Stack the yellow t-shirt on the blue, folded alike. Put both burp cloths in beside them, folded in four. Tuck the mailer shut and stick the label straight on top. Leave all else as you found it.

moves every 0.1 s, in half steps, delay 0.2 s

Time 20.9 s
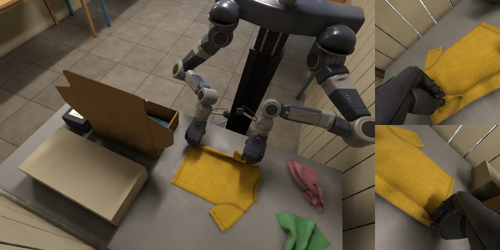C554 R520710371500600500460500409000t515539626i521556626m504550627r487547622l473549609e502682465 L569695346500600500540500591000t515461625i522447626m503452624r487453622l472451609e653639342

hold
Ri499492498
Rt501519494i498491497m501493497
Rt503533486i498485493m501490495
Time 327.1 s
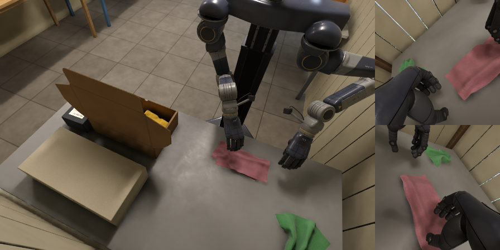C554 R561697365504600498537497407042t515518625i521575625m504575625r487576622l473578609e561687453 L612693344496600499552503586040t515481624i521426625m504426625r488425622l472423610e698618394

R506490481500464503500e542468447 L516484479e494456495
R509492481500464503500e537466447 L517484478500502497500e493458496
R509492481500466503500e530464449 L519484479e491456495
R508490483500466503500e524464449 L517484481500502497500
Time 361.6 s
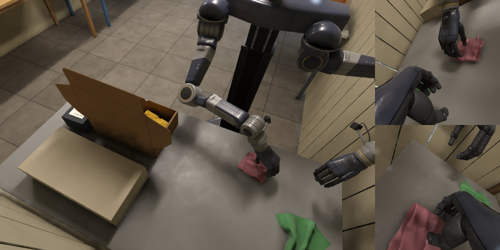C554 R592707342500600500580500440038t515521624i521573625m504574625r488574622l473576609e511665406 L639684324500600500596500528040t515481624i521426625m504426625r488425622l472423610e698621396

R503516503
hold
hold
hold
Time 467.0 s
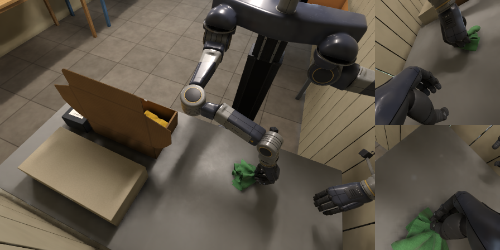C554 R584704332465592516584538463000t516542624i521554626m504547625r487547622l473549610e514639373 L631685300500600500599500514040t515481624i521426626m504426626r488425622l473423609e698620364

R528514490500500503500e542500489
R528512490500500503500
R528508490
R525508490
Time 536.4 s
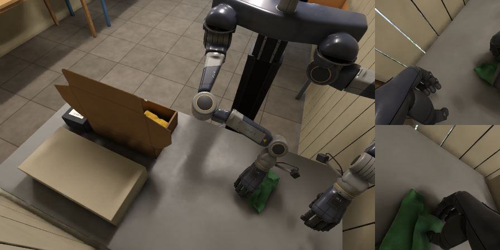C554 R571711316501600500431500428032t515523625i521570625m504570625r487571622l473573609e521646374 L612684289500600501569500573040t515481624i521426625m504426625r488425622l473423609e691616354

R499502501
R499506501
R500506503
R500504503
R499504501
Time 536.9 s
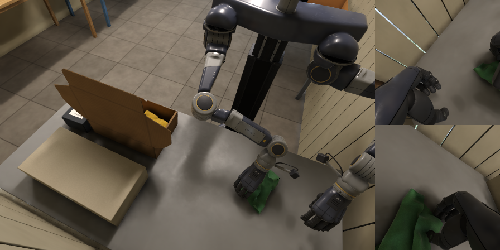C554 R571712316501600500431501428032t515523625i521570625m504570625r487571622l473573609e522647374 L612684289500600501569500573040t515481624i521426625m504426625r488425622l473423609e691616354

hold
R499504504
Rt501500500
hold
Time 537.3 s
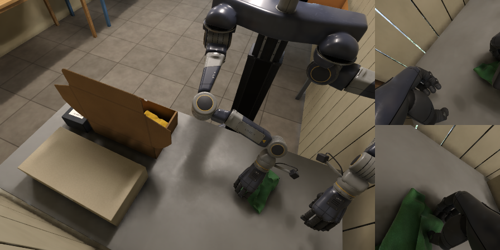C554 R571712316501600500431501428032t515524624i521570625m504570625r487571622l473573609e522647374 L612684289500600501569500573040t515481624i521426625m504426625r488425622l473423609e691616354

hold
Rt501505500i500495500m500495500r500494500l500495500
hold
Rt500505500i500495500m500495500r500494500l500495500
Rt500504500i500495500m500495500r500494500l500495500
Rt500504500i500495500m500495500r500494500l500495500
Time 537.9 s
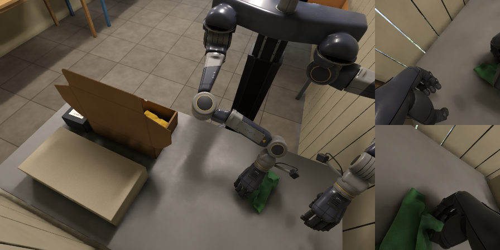C554 R571712316501600500431501428023t515527624i521566625m504565625r487565622l472568609e522647374 L612684289500600501569500573040t515481624i521426625m504426625r488425622l473423609e691616354

Rt500505500i500494500m500495500r500494500l500494500
Rt500505500i500494500m500495500r500494500l500494500
Rt500505500i500494500m500495500r500494500l500494500
Rt500505500i500494500m500495500r500494499l500494500
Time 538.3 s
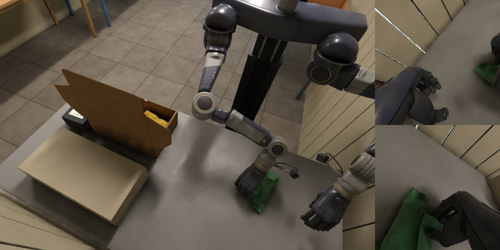C554 R571712316501600500431501428013t515531625i521559626m504559625r487557622l472561609e522647374 L612684289500600501569500573040t515481624i521426625m504426625r488425622l473423609e691616354

Rt500506500i500494500m500495500r500494499l500494500
Rt500506499i500493499m500494499r500494500l500494500
Rt500503499i500493498m500493499l501494500
Rt500502499m500493499
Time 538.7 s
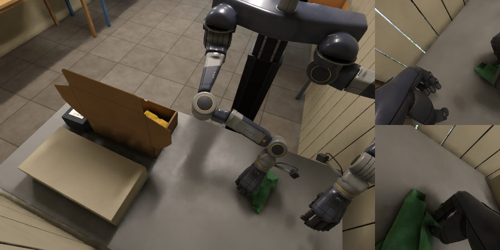C554 R571712316501600500431501428004t515534625i522552626m504554626r487549622l472552610e522647374 L612684289500600501569500573040t515481624i521426625m504426625r488425622l473423609e691616354

Rm500493499
Rt502517495i498492497m500497497
Rt504530488i497486493m501494495
Rt505540481i497480490m501492494
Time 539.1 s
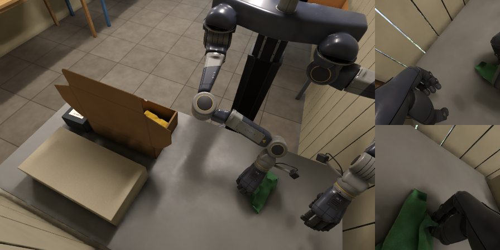C554 R571712316501600500431501428000t514535624i521550625m503550625r487548622l473549610e522647374 L612684289500600501569500573040t515481624i521426625m504426625r488425622l473423609e691616354

Rt506536482i500479490
hold
R499504501m502490495
R499506501t505534482
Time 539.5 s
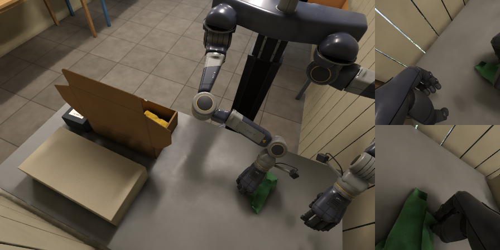C554 R571712316501600500431500428000t514540624i521551626m503550625r487548622l473549610e522647374 L612684289500600501569500573040t515481624i521426625m504426625r488425622l473423609e691616354

Ri497478490
hold
hold
Rm501489495
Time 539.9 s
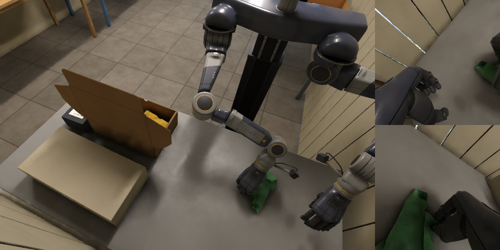C554 R571712316501600500431500428000t514539624i522550626m504550625r487548622l473549610e522647374 L612684289500600501569500573040t515481624i521426625m504426625r488425622l473423609e691616354

hold
hold
Rt506535482
R499504504i497478489
hold
R499506504
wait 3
R497494503
R496488504
R497482503499498501500
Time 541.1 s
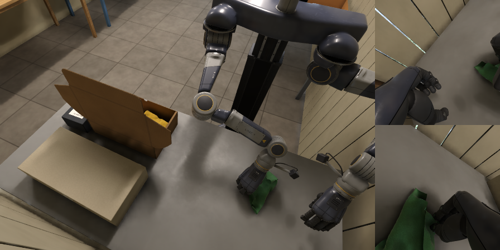C554 R571712316501600500431500428000t514540624i521551626m503550626r487548622l473549610e522647374 L612684289500600501569500573040t515481624i521426625m504426625r488425622l473423609e691616354

R497478503
R496478504
R496478504
R497478503
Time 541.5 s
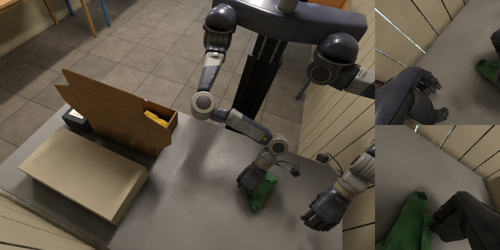C554 R570708317500600500432500427000t514540624i522551626m503550626r487548622l473549610e520646374 L612684289500600501569500573040t515481624i521426625m504426625r488425622l473423609e691616354

R497480503501498501500
R500488503
R500494503500500500500
hold
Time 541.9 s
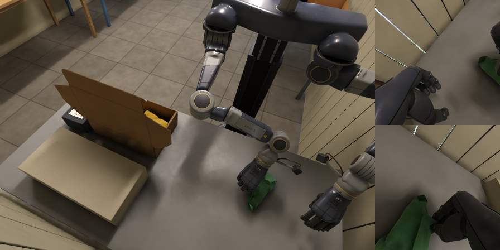C554 R570704317499600500432500426000t514540624i522551626m503550626r487548622l473549610e520644374 L612684289500600501569500573040t515481624i521426625m504426625r488425622l473423609e691616354

hold
hold
R485488505500488500500
R472478510499476499500e448486510
R465472512499470499500e436482515 L497498503
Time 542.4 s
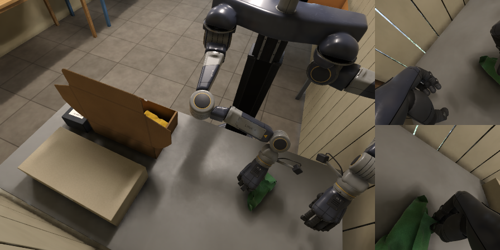C554 R569703317499600501435500424000t514540624i522551626m503550626r487548622l473549610e517644374 L612684289500600501569500573040t515481624i521426625m504426625r488425622l473423609e691616354

R465472512500470500500e437484519
R467474513500472500500e440482522
R470470513499472499500e447484523
R480454504497474500500e457478518
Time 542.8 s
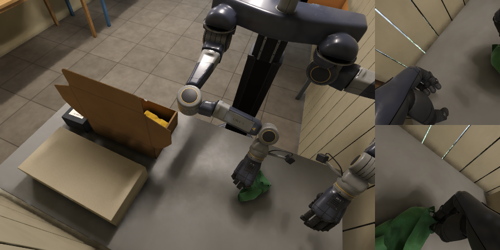C554 R562698319500600500451500413000t514540624i522551626m503550626r487548622l473549610e503640378 L612684289500600501569500573040t515481624i521426625m504426625r488425622l473423609e691616354

R490440496493476502500e469472510
R495432493490478502500e471466509
R494432495492478500500e472466510
R494432495493478502500m502489494e475468510
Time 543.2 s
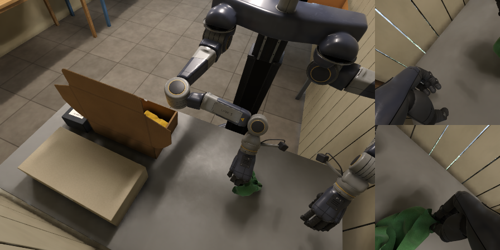C554 R559687319499600496469496405000t514540624i522551626m503550626r487548622l473549610e495634381 L612684289500600501569500573040t515481624i521426625m504426625r488425622l473423609e691616354

R494432495492478503500e478468510
R495432493490478502500e479470511
R495432493490478502500e477470514
R497432495489482501500e481472512
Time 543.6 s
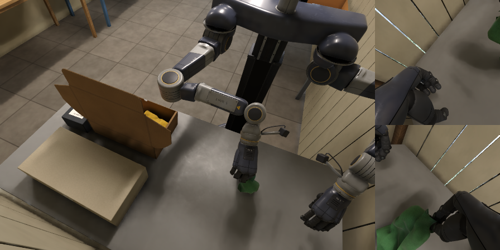C554 R558670316499599488488488401000t514540624i522551626m507552627r487548622l473549610e490626383 L612684289500600501569500573040t515481624i521426625m504426625r488425622l473423609e691616354

R498430493486486498500e484478512
R501430493486486498500e484480512
R501430493484486499500e484478512
R500432494483488498500e485482511
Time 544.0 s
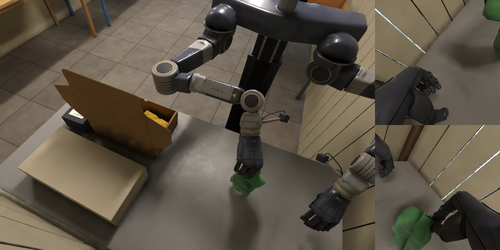C554 R558654314501598479501479402000t514540624i522550626m507552627r487548622l473549610e486620386 L612684289500600501569500573040t515481624i521426625m504426625r488425622l473423609e691616354

R501430496483488498500e486482512
R501430496484486499500
R500430494484486499500
R500432494486486498500e489484512
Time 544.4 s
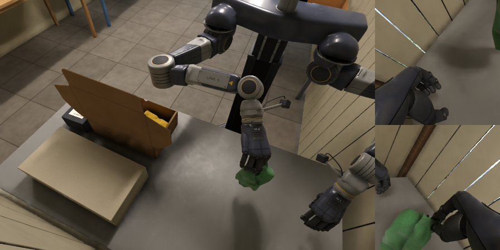C554 R558639312504594467510467406000t514540624i522550626m507552627r487548622l473549610e484616388 L612684289500600501569500573040t515481624i521426625m504426625r488425622l473423609e691615354

R500436494486488498500e489482512
R500460497490492499500
hold
hold
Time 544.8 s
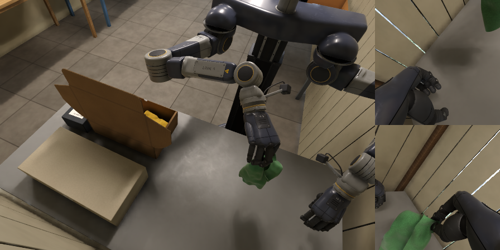C554 R559626310508591459518458411000t514540624i522550626m507552627r487548622l473549610e482612390 L612684289500600501569500573040t515481624i521426625m504426625r488425622l473423609e691616354

hold
hold
hold
hold
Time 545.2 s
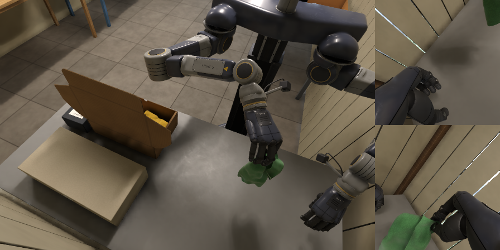C554 R559626310509591459518458411000t514540624i522550626m507552627r487548622l473549610e482613391 L612684289500600501569500573040t515481624i521426625m504426625r488425622l473423609e691616354

hold
hold
hold
hold
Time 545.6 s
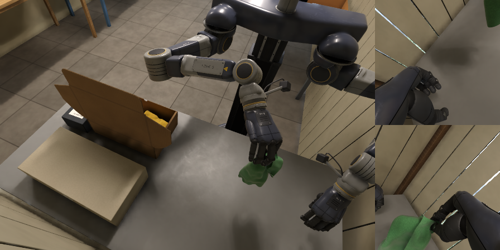C554 R559626310509591459518458411000t514540624i522550626m507552627r487548622l473549610e482613391 L612684289500600501569500573040t515481624i521426625m504426625r488425622l473423609e691616354

hold
hold
hold
hold
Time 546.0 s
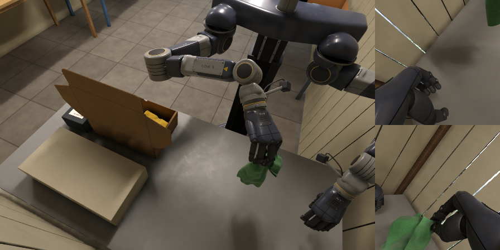C554 R559626310509591459518458411000t514540624i522550626m507552627r487548622l473549610e482613391 L612684289500600501569500573040t515481624i521426625m504426625r488425622l473423609e691616354

hold
hold
hold
L495490512492506512500
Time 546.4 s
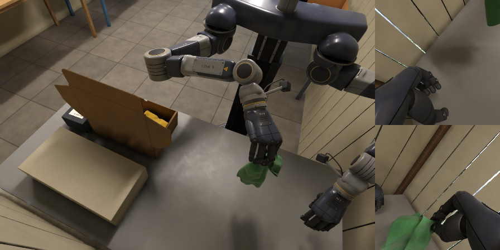C554 R559626310509591459518458411000t514540624i522550626m507552627r487548622l473549610e482613391 L612684289500600501569500573040t515481624i521426625m504426625r488425622l473423609e691616354

L493480520484510521500
L493476523481512524500
L491478525480512525500
L490480523480512525500
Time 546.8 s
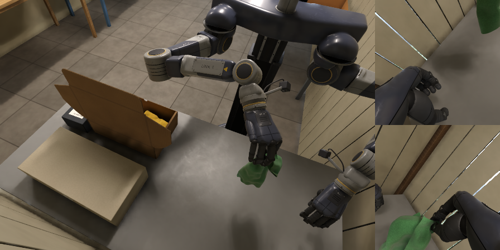C554 R559626310509591459518458411000t514540624i522550626m507552627r487548622l473549610e482613391 L610680292485598490573518566040t515481624i521426625m504426625r488425622l473423609e697622361

L490480520480512522500
L491480522481512524500e508560548
L491480522481512524500e501574552
L491480522481510524500
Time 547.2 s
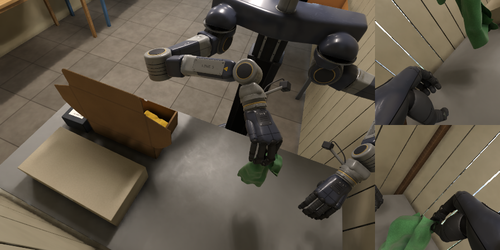C554 R559627310509591459518458411000t514540624i522550626m507552627r487548622l473549610e482613391 L608676296466591478573541555040t515481624i521426625m504426625r488425622l473423609e700635373

L491480522481512524500
L491480522481512524500
L491482519481510521500
L494488513489508512500
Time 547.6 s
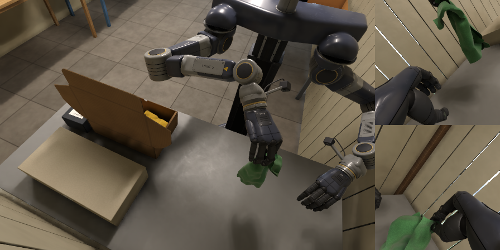C554 R559626310509591459518458411000t514540624i522550626m507552627r487548622l473549610e482613391 L605671300448579469567561542040t515481624i521426625m504426625r488425622l473423609e696655386

hold
L499500501500500500500
hold
hold
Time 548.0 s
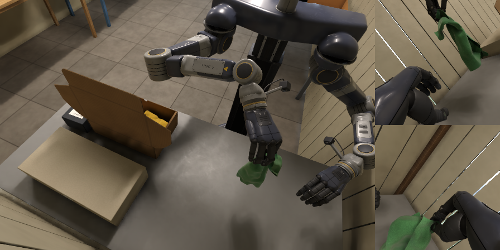C554 R559626310509591459518458411000t514540624i522550626m507552627r487548622l473549610e482613390 L604670301444576468566564539040t515481624i521426625m504426625r488425622l473423609e693661389

hold
hold
hold
L499498504
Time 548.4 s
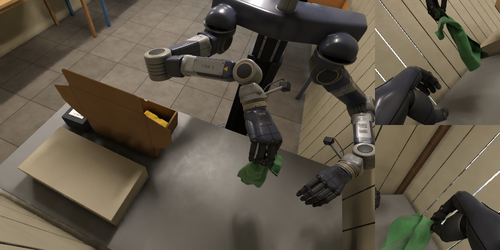C554 R559626310509591459518458411000t514540624i522550626m507552627r487548622l473549610e482613390 L604670301444577468566564539040t515481624i521426625m504426625r488425622l473423609e693661389

hold
hold
hold
hold
hold
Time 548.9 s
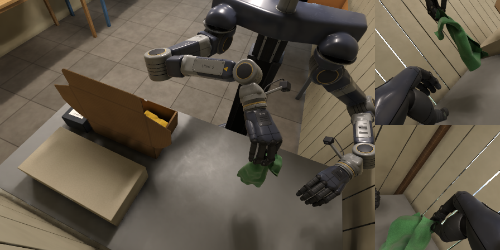C554 R559626310509591459518458411000t514540624i522550626m507552627r487548622l473549610e482613390 L604670301444577468566564539040t515481624i521426625m504426625r488425622l473423609e693661389

R497598492509500502500e500548497 Le498500496
R495662485516500503500e504580496
R495520490503500500500e501510496
R496364502489500498500e500434500
R500468508497500500500e501482499
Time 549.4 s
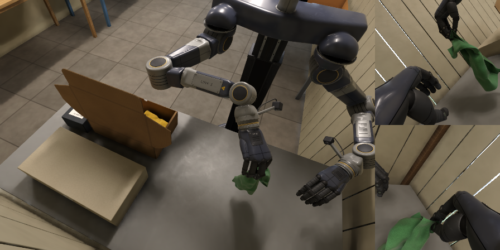C554 R558641307508593463518462409000t514540624i522550626m507552627r487547622l473549610e482620390 L604670301444577468566564539040t515481624i521426625m504426625r488425622l473423609e693661389

R503626505511500502500e499562501
R500530500503500500500e500518497
R496372499489500498500e504436498
R491462489497500500500e503482497
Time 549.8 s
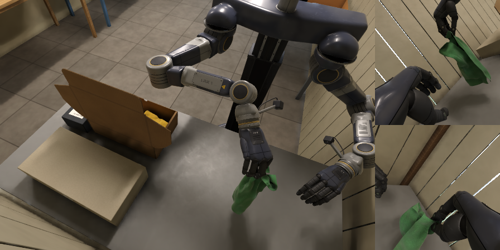C554 R558641307508593463518462409000t514540624i522550626m507552627r487547622l473549610e482619390 L604670301444577468566564539040t515481624i521426625m504426625r488425622l473423609e693661389

R489628477511500502500e503564497
R490634478511500502500e501562499
R495552493e504526498
Re499506501
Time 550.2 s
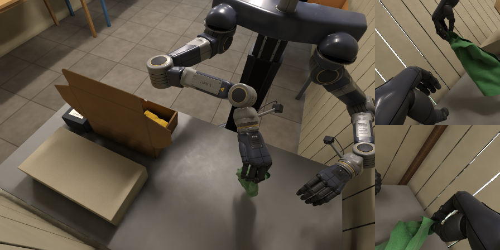C554 R556650303507594466518466408000t514540624i522550626m507552627r487547622l473549610e483623389 L604670301444577468566564539040t515481624i521426625m504426625r488425622l473423609e693661389

R502498507
hold
hold
hold
